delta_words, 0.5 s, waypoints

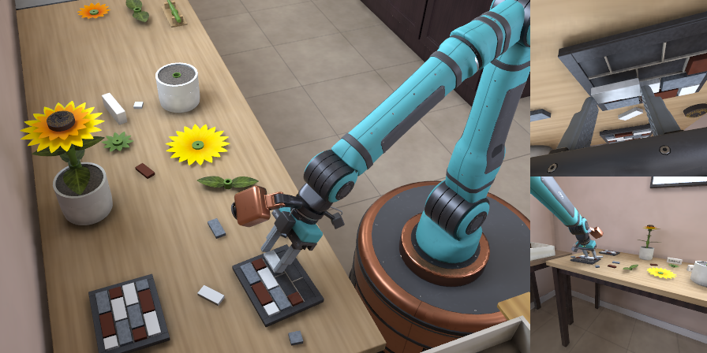R 16 971 764, -50 83 -25, 45 0 -89, 52. Camera 1017, 0 69 72, 100 0 0

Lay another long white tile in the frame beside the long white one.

R left 1 down 13 away 1 close 2
